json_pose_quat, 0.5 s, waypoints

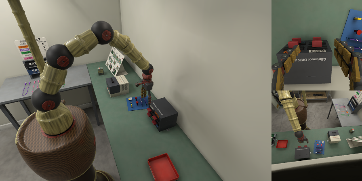R 596 296 252, 0 0 -100, -27 96 0, 88. Base. Camera 417 -609 1036, 8 79 -60, 99 -12 -2
{"arm": {"position": [0.596, 0.296, 0.252], "rotation": [0.002, 0.135, -0.991, 0.000], "gripper": 0.088}, "base": [0.000, 0.000, 0.000]}

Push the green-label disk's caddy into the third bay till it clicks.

{"arm": {"position": [0.595, 0.296, 0.252]}}
